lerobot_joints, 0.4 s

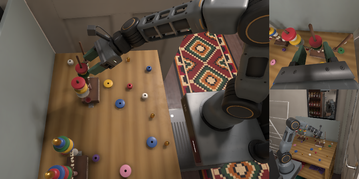R joints 31 18 111 87 39 65, 570 -165 215, 82 25 -52, 29 -96 -1, 53. Torso joints 429. Base. Camera 478 187 716, -9 -43 -90, -99 9 6
{"j1.pos": 30.7, "j2.pos": 17.8, "j3.pos": 111.3, "j4.pos": 86.5, "j5.pos": 39.2, "j6.pos": 65.3, "grip.pos": 56, "t1.pos": 429.1, "forward.pos": 0.0, "left.pos": 0.0, "turn_left.pos": 0.0}

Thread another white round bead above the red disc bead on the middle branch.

{"j1.pos": 38.1, "j2.pos": 14.8, "j3.pos": 121.5, "j4.pos": 76.9, "j5.pos": 50.5, "j6.pos": 56.2, "grip.pos": 43, "t1.pos": 429.0, "forward.pos": 0.0, "left.pos": 0.0, "turn_left.pos": 0.0}
